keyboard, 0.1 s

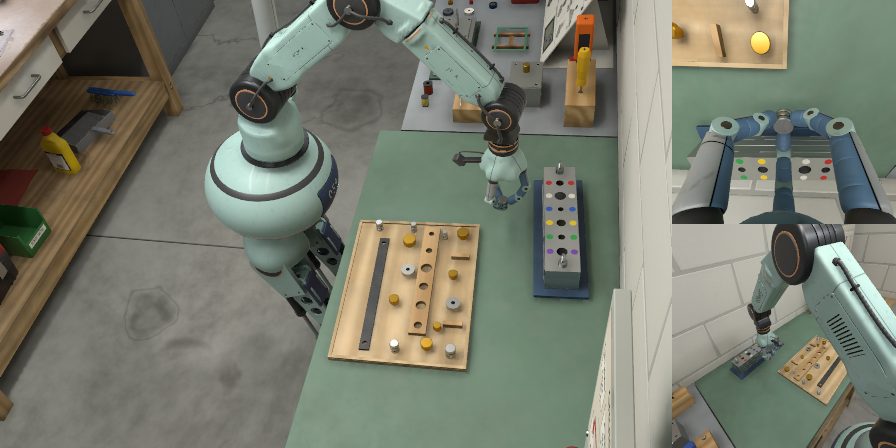R 172 1169 1113, -1 100 0, 64 1 77, 18, tips 0 -18 146, 15 8 145, -15 8 145. Base. Camera 1270, -12 72 68, 99 16 0

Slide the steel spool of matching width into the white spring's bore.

> d22 r1 w4 x15
